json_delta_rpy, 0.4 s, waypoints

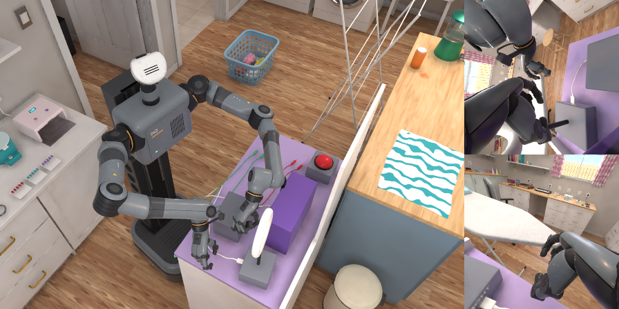R 567 -211 986, 41 16 -90, 34 -94 -1, 20, tips 18 21 108, 26 72 109, 6 44 75, -13 40 67. L 617 -59 1073, 50 -6 -86, 31 94 12, 16, tips 17 -24 107, 26 -69 109, 6 -44 75, -13 -40 67. Base. Camera 1042 -640 2421, -42 47 -78, 74 67 1

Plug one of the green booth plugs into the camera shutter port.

{"right": {"position": {"x": 0.1, "y": -2.1, "z": 6.8}, "rotation": {"roll": -0.1, "pitch": 0.1, "yaw": 0.0}, "thumb": {"thumb_x": -0.1, "thumb_y": 0.0, "thumb_z": 0.0}, "index": {"index_x": 0.4, "index_y": 0.0, "index_z": 0.0}, "middle": {"middle_x": 0.0, "middle_y": -0.2, "middle_z": -0.2}, "ring": {"ring_x": 0.0, "ring_y": 0.0, "ring_z": 0.1}}, "left": {"position": {"x": -75.2, "y": 85.1, "z": -31.1}, "rotation": {"roll": 1.4, "pitch": 21.3, "yaw": 17.3}, "grip": 0.17, "thumb": {"thumb_x": -0.1, "thumb_y": 0.1, "thumb_z": 0.0}, "index": {"index_x": -0.5, "index_y": 0.0, "index_z": 0.7}, "middle": {"middle_x": 0.0, "middle_y": 0.0, "middle_z": 0.1}, "ring": {"ring_x": 0.0, "ring_y": -0.7, "ring_z": -0.1}}}
